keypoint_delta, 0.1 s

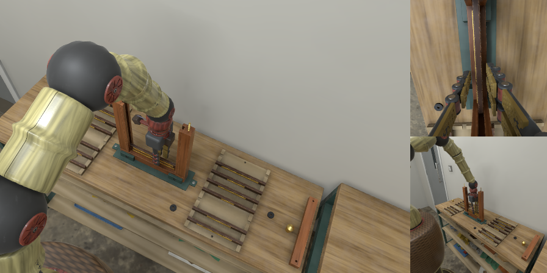R -39 1021 579, 1 100 0, 42 -1 91, 27. Base. Camera 1103, 10 83 55, 99 -12 0

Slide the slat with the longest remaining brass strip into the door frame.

R496472490 B500500500
